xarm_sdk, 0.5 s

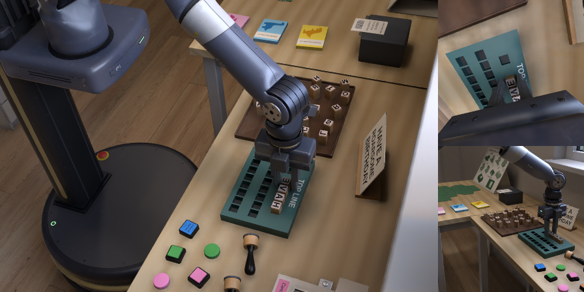R 643 -181 40, 1 1 -100, 100 -1 1, 28. Base. Camera 850 -839 869, -33 62 -72, 92 37 -10
arm.set_servo_cartesian([643.4, -180.7, 40.5, 179.7, -0.4, 89.5])
arm.set_gripper_position(215)
base.move(0.0, 0.0, 0.0)

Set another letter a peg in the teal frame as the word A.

arm.set_servo_cartesian([631.5, -157.1, 77.0, 179.2, -0.3, 101.1])
base.move(-0.1, 0.0, 0.0)
